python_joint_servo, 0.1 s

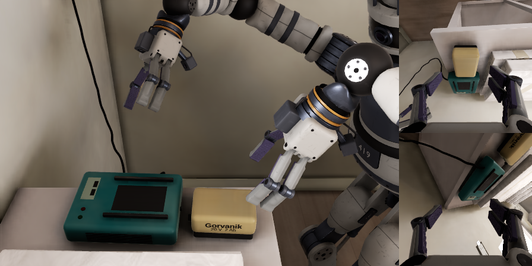R joints 142 38 82 80 -67 -53 36, 599 -99 134, 55 55 -64, -26 83 49, 96. L joints 156 48 83 109 -76 -81 42, 452 154 119, 48 -19 -86, 36 93 0, 96. Torso joints 371. Camera 687 568 566, -24 -76 -61, -95 31 -1
right.servo_j([2.480, 0.669, 1.433, 1.388, -1.168, -0.930, 0.634])
right.gripper.move(0.096)
left.servo_j([2.721, 0.836, 1.457, 1.905, -1.320, -1.410, 0.734])
left.gripper.move(0.096)
torso.move(0.371)

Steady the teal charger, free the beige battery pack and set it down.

right.servo_j([2.480, 0.669, 1.431, 1.390, -1.169, -0.929, 0.635])
left.servo_j([2.708, 0.850, 1.487, 1.918, -1.315, -1.438, 0.739])
